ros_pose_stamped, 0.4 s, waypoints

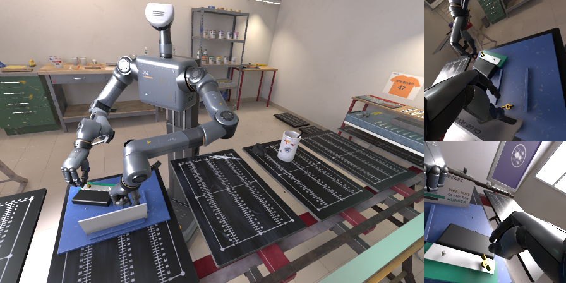R 581 -36 72, 10 14 -98, 98 16 13, 0, tips 17 38 124, 24 55 125, 6 54 125, -13 41 67. L 567 204 61, 1 15 -99, -2 99 15, 12, tips 17 -25 124, 25 -62 125, 6 -44 75, -13 -40 67. Base. Camera 918 651 648, -80 -33 -50, -42 90 8
right_pose: {position: {x: 0.5813, y: -0.0360, z: 0.0720}, orientation: {x: -0.641, y: -0.762, z: -0.087, w: 0.005}}
right_gripper: {position: 0.0001}
right_thumb: {thumb_x: 0.0167, thumb_y: 0.0381, thumb_z: 0.1237}
right_index: {index_x: 0.0242, index_y: 0.0555, index_z: 0.1248}
right_middle: {middle_x: 0.0056, middle_y: 0.0539, middle_z: 0.1246}
right_ring: {ring_x: -0.0131, ring_y: 0.0405, ring_z: 0.0669}
left_pose: {position: {x: 0.5674, y: 0.2037, z: 0.0612}, orientation: {x: -0.012, y: 0.997, z: 0.075, w: 0.004}}
left_gripper: {position: 0.0115}
left_thumb: {thumb_x: 0.0170, thumb_y: -0.0248, thumb_z: 0.1239}
left_index: {index_x: 0.0248, index_y: -0.0619, index_z: 0.1250}
left_middle: {middle_x: 0.0056, middle_y: -0.0437, middle_z: 0.0746}
left_ring: {ring_x: -0.0131, ring_y: -0.0404, ring_z: 0.0667}
base: {forward: 0.0000, left: 0.0000, turn_left: 0.000}

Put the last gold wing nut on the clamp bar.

right_pose: {position: {x: 0.5970, y: -0.0306, z: 0.0729}, orientation: {x: -0.441, y: -0.885, z: -0.150, w: 0.014}}
right_thumb: {thumb_x: 0.0197, thumb_y: 0.0624, thumb_z: 0.1143}
right_index: {index_x: 0.0230, index_y: 0.0415, index_z: 0.1201}
right_middle: {middle_x: 0.0056, middle_y: 0.0412, middle_z: 0.1186}
right_ring: {ring_x: -0.0131, ring_y: 0.0405, ring_z: 0.0639}
left_pose: {position: {x: 0.5673, y: 0.2099, z: 0.0611}, orientation: {x: 0.011, y: 0.996, z: 0.091, w: 0.003}}
left_gripper: {position: 0.0028}
left_thumb: {thumb_x: 0.0176, thumb_y: -0.0350, thumb_z: 0.1212}
left_index: {index_x: 0.0241, index_y: -0.0535, index_z: 0.1220}
left_middle: {middle_x: 0.0056, middle_y: -0.0437, middle_z: 0.0739}
left_ring: {ring_x: -0.0131, ring_y: -0.0399, ring_z: 0.0662}
